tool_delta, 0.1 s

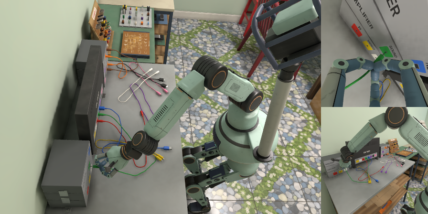R -151 1037 618, -69 73 1, -35 -34 87, 1, tips 0 -10 133, 5 3 130, -8 6 133. Base. Camera 1123, 7 73 68, 100 -9 0

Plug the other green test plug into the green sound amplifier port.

R500502504500501500499t500506496i496498497m508494494 B500500500
